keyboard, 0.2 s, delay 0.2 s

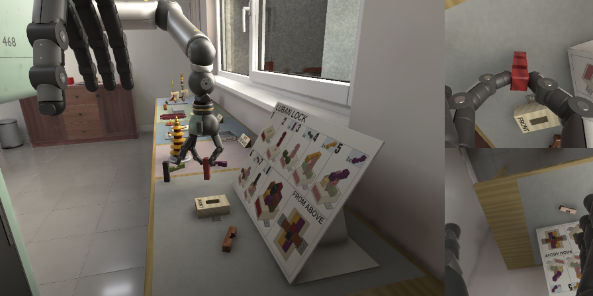R -144 26 291, 1 100 1, -8 -1 100, 126, tips 0 -75 145, 23 74 147, 0 74 147, -23 74 147. L -59 306 778, 0 100 0, 98 0 -20, 13, tips 0 17 145, 23 -84 143, 0 -14 146, -23 -84 143. Base. Camera 396, -1 33 95, 100 3 0

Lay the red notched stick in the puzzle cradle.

L> d5 r6 s21 q19 x13
